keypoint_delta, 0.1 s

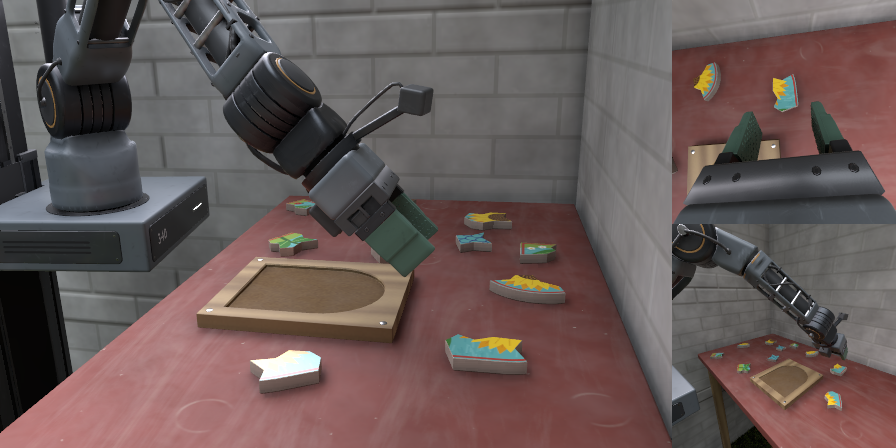R 68 198 587, 69 70 -17, -19 -5 -98, 62. Camera 1176, -1 29 96, 100 3 0

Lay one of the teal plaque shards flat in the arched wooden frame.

R534508490492508503490511503
